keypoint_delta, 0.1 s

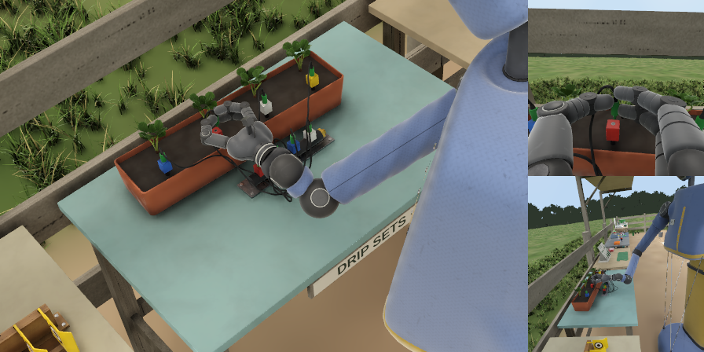R -264 1433 1527, -64 1 77, 77 4 64, 2, tips 0 -15 158, 15 6 160, -15 14 161. Base. Camera 1622, -7 73 67, 99 10 0

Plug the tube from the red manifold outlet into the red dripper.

R499501499503501503497501497t500505498i500496498m500494497 B500500500
